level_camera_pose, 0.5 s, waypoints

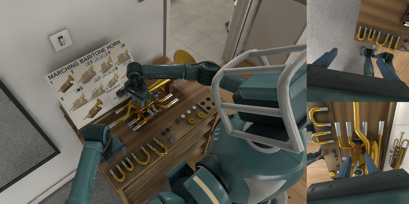R -98 865 655, 0 100 0, -78 0 63, 37. L -184 790 327, 0 100 1, 77 0 64, 110. Base. Camera 1037, -2 80 60, 100 3 0
R476716414500600500422500563037 L454697332500600501577500564110 B500500500

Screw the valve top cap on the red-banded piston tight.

R475716414500600500464500593031
